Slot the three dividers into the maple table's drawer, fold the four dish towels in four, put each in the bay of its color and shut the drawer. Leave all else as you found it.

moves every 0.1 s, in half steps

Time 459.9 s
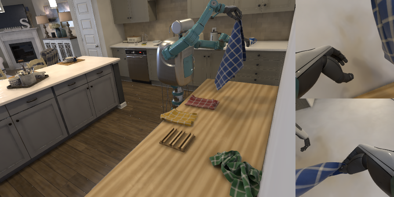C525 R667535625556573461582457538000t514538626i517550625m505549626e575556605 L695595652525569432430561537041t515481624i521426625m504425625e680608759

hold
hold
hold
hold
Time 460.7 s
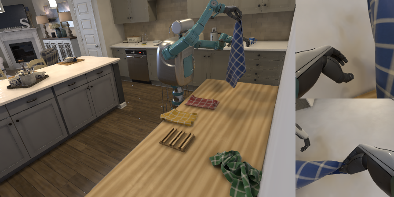C525 R667535626556573461582457538000t514538626i517550625m505549626e575556605 L695595652525569432430561537041t515481624i521426625m504425625e680608759

hold
hold
L501502504497500505500
L500506508494500509500
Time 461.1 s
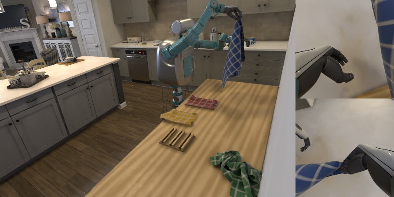C525 R667535625556573461582457538000t514538626i517550625m505549626e575556605 L695595652524569431429561536041t515481624i521426625m504425625e680609760

L499508515487500517500
L498510521482500524500
L497514525481500528500
L497514525479500530500e489518539
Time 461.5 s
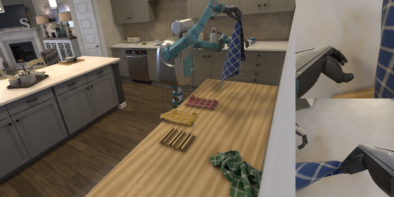C525 R667535626556573461582457538000t514538626i517550625m505549626e575556605 L694597656513563424420552530041t515481624i521426625m504425625e679613765

L497514525479500530500
L497514525479502530500
L495518525479502530500
L497516525479500530500
